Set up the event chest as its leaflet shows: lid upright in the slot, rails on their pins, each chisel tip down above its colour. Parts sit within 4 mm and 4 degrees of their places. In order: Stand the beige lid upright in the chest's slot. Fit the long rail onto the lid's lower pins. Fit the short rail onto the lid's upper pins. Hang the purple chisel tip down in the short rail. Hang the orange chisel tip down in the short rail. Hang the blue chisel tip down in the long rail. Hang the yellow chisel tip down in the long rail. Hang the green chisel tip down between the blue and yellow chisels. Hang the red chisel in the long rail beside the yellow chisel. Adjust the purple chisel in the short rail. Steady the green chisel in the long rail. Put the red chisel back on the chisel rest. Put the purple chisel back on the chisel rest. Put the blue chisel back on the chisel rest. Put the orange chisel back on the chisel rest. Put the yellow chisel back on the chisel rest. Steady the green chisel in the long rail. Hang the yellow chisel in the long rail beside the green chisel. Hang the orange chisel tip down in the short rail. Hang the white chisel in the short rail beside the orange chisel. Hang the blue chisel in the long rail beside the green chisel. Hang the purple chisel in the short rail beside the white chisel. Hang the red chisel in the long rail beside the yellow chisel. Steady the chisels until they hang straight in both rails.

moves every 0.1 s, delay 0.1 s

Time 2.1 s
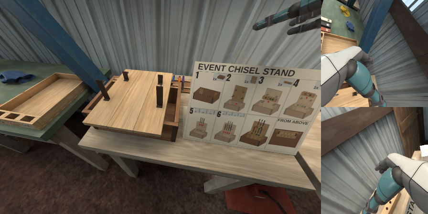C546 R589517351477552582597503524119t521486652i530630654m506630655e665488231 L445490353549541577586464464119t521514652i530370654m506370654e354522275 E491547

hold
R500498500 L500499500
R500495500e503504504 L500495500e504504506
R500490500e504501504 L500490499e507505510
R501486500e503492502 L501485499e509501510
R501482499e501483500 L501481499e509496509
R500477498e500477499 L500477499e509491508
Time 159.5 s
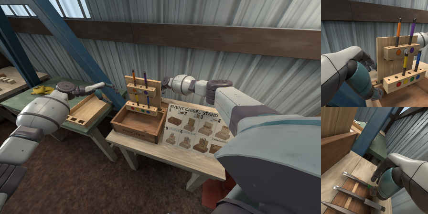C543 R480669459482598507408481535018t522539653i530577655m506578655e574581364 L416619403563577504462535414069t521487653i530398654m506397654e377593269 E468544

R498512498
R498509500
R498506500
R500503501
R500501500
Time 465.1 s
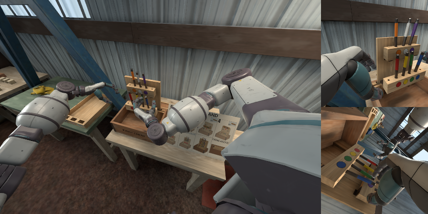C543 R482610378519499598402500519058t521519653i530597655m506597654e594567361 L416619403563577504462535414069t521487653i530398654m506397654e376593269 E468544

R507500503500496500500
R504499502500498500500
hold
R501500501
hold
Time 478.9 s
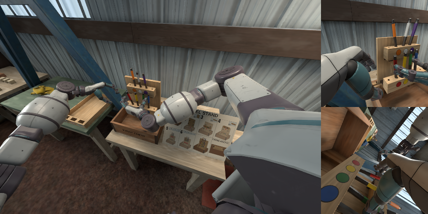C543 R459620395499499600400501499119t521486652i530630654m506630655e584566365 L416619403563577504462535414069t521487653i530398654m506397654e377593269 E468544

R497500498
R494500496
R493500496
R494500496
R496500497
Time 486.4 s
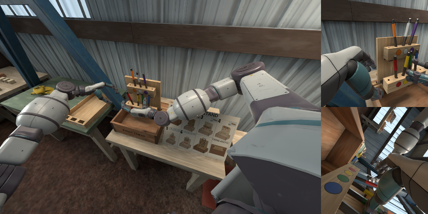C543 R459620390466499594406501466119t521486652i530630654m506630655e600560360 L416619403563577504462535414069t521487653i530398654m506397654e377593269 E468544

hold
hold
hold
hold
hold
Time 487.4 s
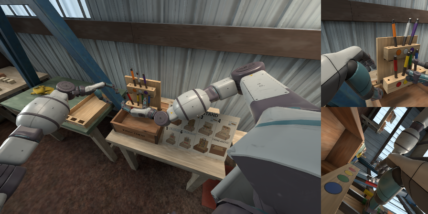C543 R459620390466499594406501466119t521486652i530630654m506630655e600560360 L416619403563577504462535414069t521487653i530398654m506397654e377593269 E468544

hold
hold
hold
hold
hold
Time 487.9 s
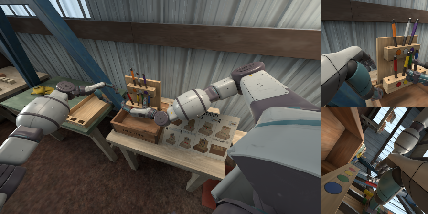C543 R459620390466499594406501466119t521486652i530630654m506630655e600560360 L416619403563577504462535414069t521487653i530398654m506397654e377593269 E468544

hold
hold
hold
hold
hold
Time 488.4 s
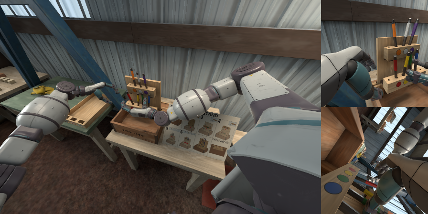C543 R459620390466499594406501466119t521486652i530630654m506630655e600560360 L416619403563577504462535414069t521487653i530398654m506397654e377593269 E468544

hold
hold
hold
hold
hold
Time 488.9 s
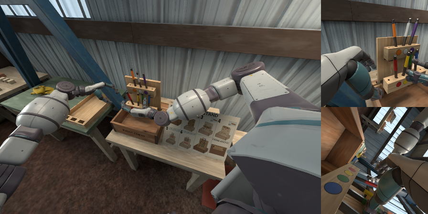C543 R459620390466499594406501466119t521486652i530630654m506630655e600560360 L416619403563577504462535414069t521487653i530398654m506397654e377593269 E468544

hold
hold
hold
hold
hold
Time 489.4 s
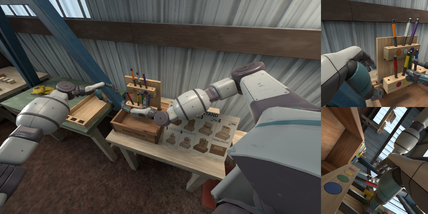C543 R459620390466499594406501466119t521486652i530630654m506630655e600560360 L416619403563577504462535414069t521487653i530398654m506397654e377593269 E468544

hold
hold
hold
hold
hold
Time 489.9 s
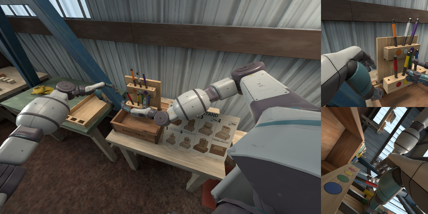C543 R459620390466499594406501466119t521486652i530630654m506630655e600560360 L416619403563577504462535414069t521487653i530398654m506397654e377593269 E468544

hold
hold
hold
hold
hold
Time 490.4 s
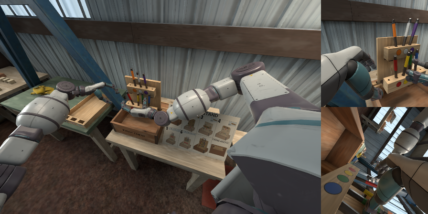C543 R459620390466499594406501466119t521486652i530630654m506630655e600560360 L416619403563577504462535414069t521487653i530398654m506397654e377593269 E468544

hold
hold
hold
hold
hold
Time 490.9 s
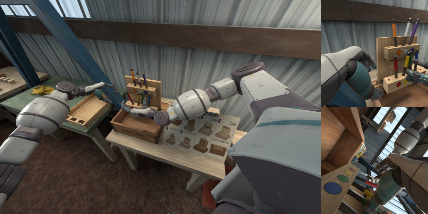C543 R459620390466499594406501466119t521486652i530630654m506630655e600560360 L416619403563577504462535414069t521487653i530398654m506397654e377593269 E468544

hold
hold
hold
hold
hold
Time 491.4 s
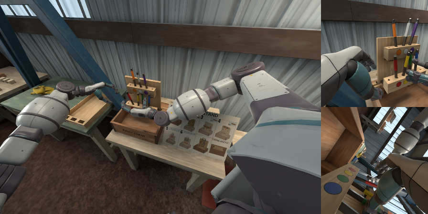C543 R459620390466499594406501466119t521486652i530630654m506630655e600560360 L416619403563577504462535414069t521487653i530398654m506397654e377593269 E468544

hold
hold
hold
hold
hold
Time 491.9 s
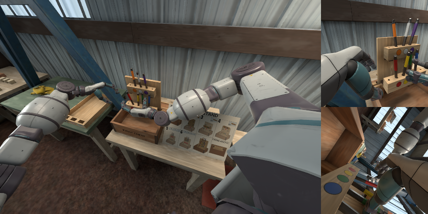C543 R459620390466499594406501466119t521486652i530630654m506630655e600560360 L416619403563577504462535414069t521487653i530398654m506397654e377593269 E468544

hold
hold
hold
hold
hold
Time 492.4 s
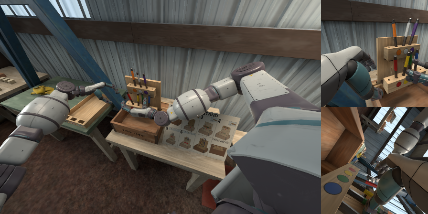C543 R459620390466499594406501466119t521486652i530630654m506630655e600560360 L416619403563577504462535414069t521487653i530398654m506397654e377593269 E468544

hold
hold
hold
hold
hold
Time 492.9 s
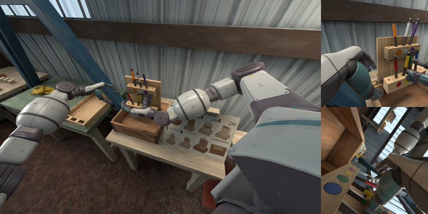C543 R459620390466499594406501466119t521486652i530630654m506630655e600560360 L416619403563577504462535414069t521487653i530398654m506397654e377593269 E468544

hold
hold
hold
hold
hold
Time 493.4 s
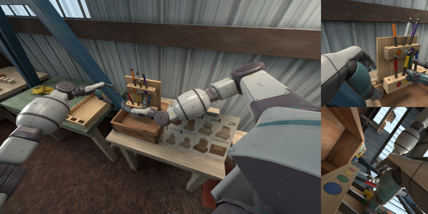C543 R459620390466499594406501466119t521486652i530630654m506630655e600560360 L416619403563577504462535414069t521487653i530398654m506397654e377593269 E468544

hold
hold
hold
hold
hold
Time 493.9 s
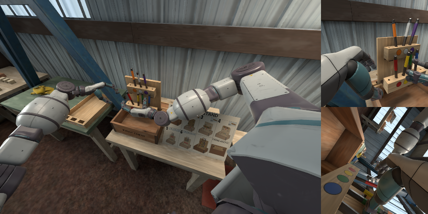C543 R459620390466499594406501466119t521486652i530630654m506630655e600560360 L416619403563577504462535414069t521487653i530398654m506397654e377593269 E468544

hold
hold
hold
hold
hold
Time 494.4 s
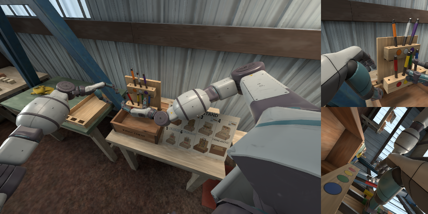C543 R459620390466499594406501466119t521486652i530630654m506630655e600560360 L416619403563577504462535414069t521487653i530398654m506397654e377593269 E468544

hold
hold
hold
hold
hold
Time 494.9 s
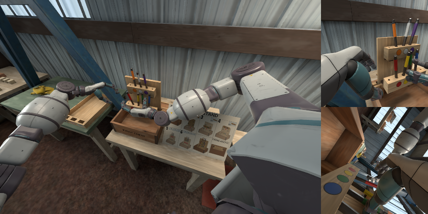C543 R459620390466499594406501466119t521486652i530630654m506630655e600560360 L416619403563577504462535414069t521487653i530398654m506397654e377593269 E468544

hold
hold
hold
hold
hold
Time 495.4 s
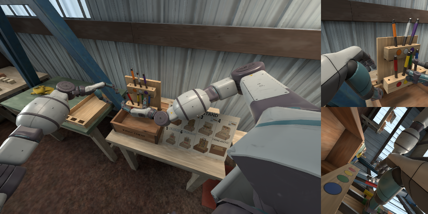C543 R459620390466499594406501466119t521486652i530630654m506630655e600560360 L416619403563577504462535414069t521487653i530398654m506397654e377593269 E468544

hold
hold
hold
hold
hold
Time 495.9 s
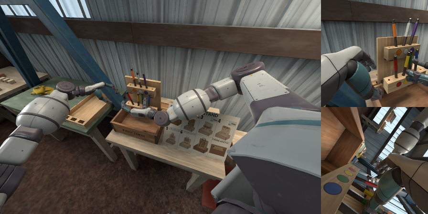C543 R459620390466499594406501466119t521486652i530630654m506630655e600560360 L416619403563577504462535414069t521487653i530398654m506397654e377593269 E468544

hold
hold
hold
hold
hold
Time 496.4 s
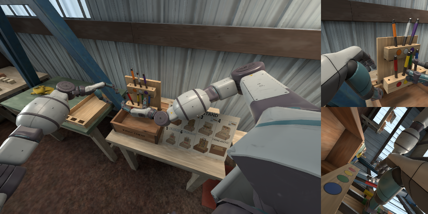C543 R459620390466499594406501466119t521486652i530630654m506630655e600560360 L416619403563577504462535414069t521487653i530398654m506397654e377593269 E468544

hold
hold
hold
hold
hold
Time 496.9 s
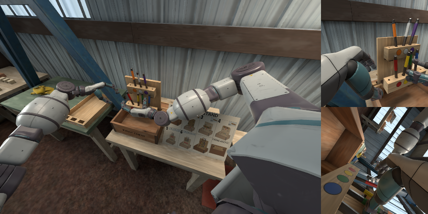C543 R459620390466499594406501466119t521486652i530630654m506630655e600560360 L416619403563577504462535414069t521487653i530398654m506397654e377593269 E468544

hold
hold
hold
hold
hold
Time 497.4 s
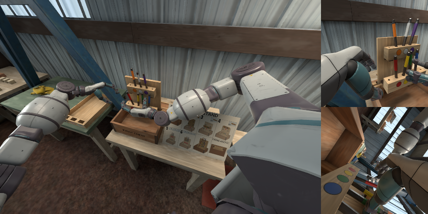C543 R459620390466499594406501466119t521486652i530630654m506630655e600560360 L416619403563577504462535414069t521487653i530398654m506397654e377593269 E468544

hold
hold
hold
hold
hold
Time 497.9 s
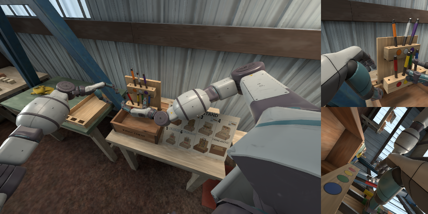C543 R459620390466499594406501466119t521486652i530630654m506630655e600560360 L416619403563577504462535414069t521487653i530398654m506397654e377593269 E468544

hold
hold
hold
hold
hold
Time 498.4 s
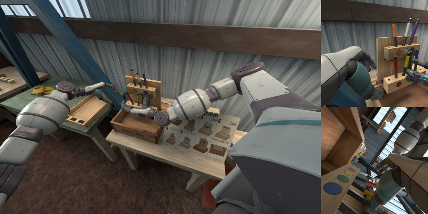C543 R459620390466499594406501466119t521486652i530630654m506630655e600560360 L416619403563577504462535414069t521487653i530398654m506397654e377593269 E468544

hold
hold
hold
hold
hold
